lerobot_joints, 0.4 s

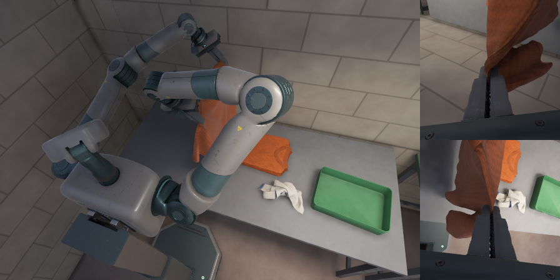R joints 152 30 -106 132 -56 90 83, 392 -175 672, 32 -29 -90, 3 -95 31, 3. L joints 106 0 -77 52 99 -76 -109, 764 -159 671, 27 -50 -82, -19 81 -55, 3. Torso joints 924. Base. Camera -109 -467 1342, 51 27 -81, 34 -94 -10
{"right_j1.pos": 152.4, "right_j2.pos": 30.1, "right_j3.pos": -105.6, "right_j4.pos": 131.6, "right_j5.pos": -56.2, "right_j6.pos": 89.8, "right_j7.pos": 83.4, "right_grip.pos": 2, "left_j1.pos": 106.4, "left_j2.pos": 0.3, "left_j3.pos": -76.7, "left_j4.pos": 52.4, "left_j5.pos": 98.9, "left_j6.pos": -75.9, "left_j7.pos": -108.8, "left_grip.pos": 2, "t1.pos": 924.0, "forward.pos": 0.0, "left.pos": 0.0, "turn_left.pos": 0.0}

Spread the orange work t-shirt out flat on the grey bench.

{"right_j1.pos": 152.4, "right_j2.pos": 29.2, "right_j3.pos": -106.0, "right_j4.pos": 131.1, "right_j5.pos": -55.5, "right_j6.pos": 89.7, "right_j7.pos": 85.2, "right_grip.pos": 0, "left_j1.pos": 106.4, "left_j2.pos": -1.1, "left_j3.pos": -76.5, "left_j4.pos": 50.8, "left_j5.pos": 98.6, "left_j6.pos": -75.7, "left_j7.pos": -110.7, "left_grip.pos": 0, "t1.pos": 924.1, "forward.pos": -0.1, "left.pos": 0.0, "turn_left.pos": 0.0}
